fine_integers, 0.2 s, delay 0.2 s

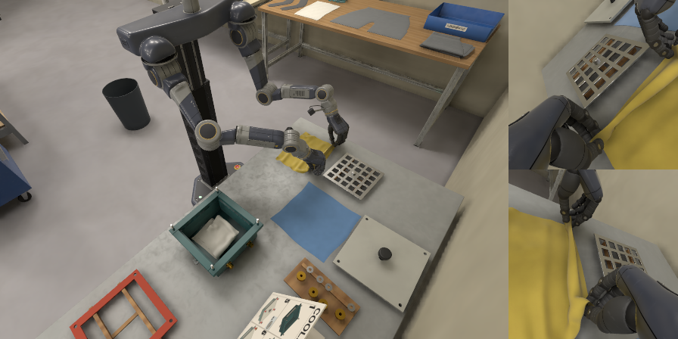R 615 58 26, 0 1 -100, 56 83 1, 0, tips 17 48 123, 21 62 125, 3 50 126, -12 50 121, -28 52 110. L 598 257 25, 4 -1 -100, -98 21 -4, 0, tips 18 -43 122, 22 -58 126, 4 -55 125, -12 -51 122, -28 -53 109. Base. Camera 976 -631 916, -47 44 -76, 73 68 -5
61536,5779,2617,9266,29993,116,0,1692,4779,12309,2117,6242,12547,300,5039,12643,-1236,5006,12128,-2778,5196,10951,59770,25696,2527,-19644,24207,-504,0,1790,-4331,12215,2163,-5839,12569,396,-5450,12453,-1246,-5098,12187,-2763,-5287,10913,0,0,0

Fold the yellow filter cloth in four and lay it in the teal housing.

61492,5913,2626,9273,30002,100,20,1743,6485,11499,2025,5074,12162,431,4255,12249,-1236,5013,12127,-2786,5273,10960,59796,25565,2513,-19652,24217,-495,0,1739,-5721,11612,2042,-4608,12129,425,-5016,12245,-1247,-5179,12188,-2755,-5283,10914,-13,-18,-2
